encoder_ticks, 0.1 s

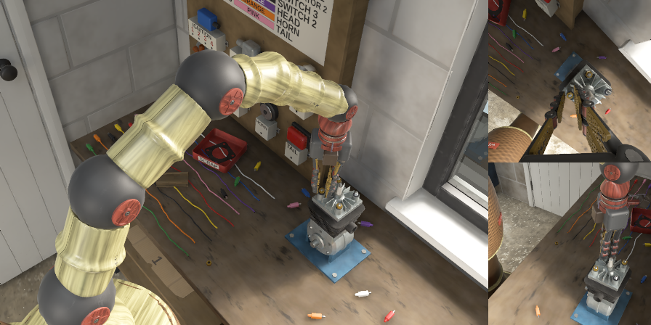R joints 30 26 27 76 0 51 137, 600 -325 259, 1 0 -100, 22 -98 0, 20. Torso joints 334. Base. Camera -320 -410 1306, 65 21 -73, 32 -95 2
2389,2340,2360,2911,2053,2623,3607,20,334,0,0,2048

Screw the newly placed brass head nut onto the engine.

2391,2340,2361,2911,2058,2625,3271,20,334,0,0,2048
